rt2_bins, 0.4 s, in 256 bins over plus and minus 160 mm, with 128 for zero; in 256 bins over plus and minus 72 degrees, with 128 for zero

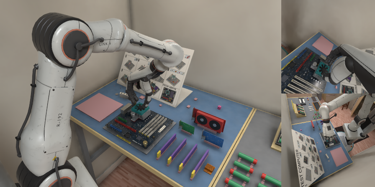R 519 203 105, 0 0 -100, -24 97 0, 41, tips 21 35 176, 33 98 178, 9 98 178, -14 57 94, -30 56 84. Base. Camera 65 -424 667, 49 67 -56, 79 -61 -4

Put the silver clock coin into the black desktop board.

0 128 128 128 128 128 128 118 128 97 129 122 160 130 127 100 91 128 128 128 128 128 128 128 128 128
